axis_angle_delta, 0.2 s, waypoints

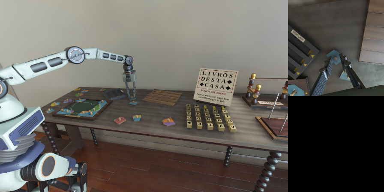R 472 -560 43, 8 -1 -100, -20 -98 0, 30. Base. Camera -556 -602 488, 91 -5 -42, -9 -99 -7

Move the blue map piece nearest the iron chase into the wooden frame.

position: 0.0 0.0 -0.8; rotation: -0.81 -0.53 0.26 0.2; gripper: 3.0
base: 0.0 0.0 0.0
